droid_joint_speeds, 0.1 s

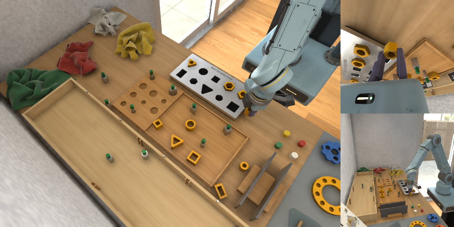R joints -5 24 7 123 -15 39 48, 463 78 60, 0 0 -100, 67 74 0, 26. Torso joints 455. Base. Camera 918 157 737, -35 -36 -87, -68 73 -3

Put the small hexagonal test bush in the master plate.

[0.61, -0.04, 0.07, -0.01, -0.07, 0.10, -0.27, 1.00, 0.001, 0.000, 0.000, 0.00]
